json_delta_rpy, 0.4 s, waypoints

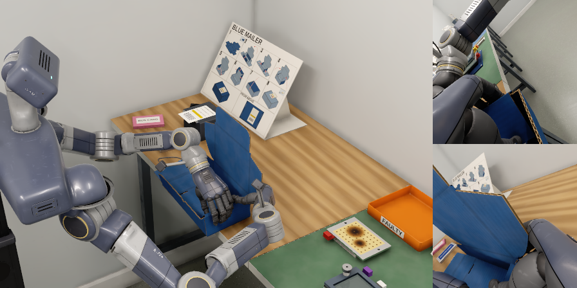R 570 -117 93, -20 92 -35, 98 22 0, 48, tips 15 15 124, 21 78 125, 4 79 125, -13 78 122, -27 81 109. L 471 -114 43, 8 -21 -98, 6 98 -20, 42, tips 16 -14 124, 21 -69 125, 4 -71 124, -13 -70 122, -28 -72 110. Base. Camera -309 -1372 1221, 45 72 -53, 85 -53 0

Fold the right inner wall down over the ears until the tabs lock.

{"right": {"position": {"x": 4.8, "y": -2.3, "z": -0.9}, "rotation": {"roll": 0.0, "pitch": 0.2, "yaw": 1.3}, "thumb": {"thumb_x": 0.1, "thumb_y": 0.5, "thumb_z": -0.1}, "index": {"index_x": 0.0, "index_y": -0.2, "index_z": 0.0}, "middle": {"middle_x": 0.2, "middle_y": -0.5, "middle_z": 0.0}, "ring": {"ring_x": 0.0, "ring_y": 0.1, "ring_z": 0.0}, "little": {"little_x": -0.1, "little_y": -0.7, "little_z": 0.0}}, "left": {"position": {"x": 4.2, "y": -9.7, "z": -11.7}, "rotation": {"roll": 2.2, "pitch": 0.1, "yaw": 1.1}, "grip": 0.27, "thumb": {"thumb_x": -0.5, "thumb_y": -8.2, "thumb_z": 0.4}, "index": {"index_x": 0.0, "index_y": 1.3, "index_z": -0.2}, "middle": {"middle_x": -0.2, "middle_y": -0.4, "middle_z": -0.1}, "ring": {"ring_x": 0.0, "ring_y": 1.6, "ring_z": -0.5}, "little": {"little_x": 0.0, "little_y": 0.8, "little_z": 0.0}}}
